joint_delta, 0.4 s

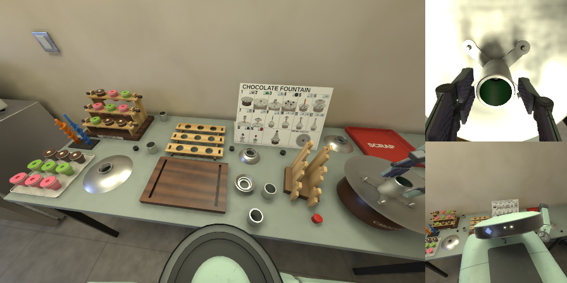R joints 96 102 -82 68 -82 102 -119, 523 -543 149, 0 0 -100, -100 -4 0, 58. Torso joints 618. Base. Camera 236 10 550, 70 9 -71, 12 -99 0

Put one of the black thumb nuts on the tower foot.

R483537517457518536483500 B500500500
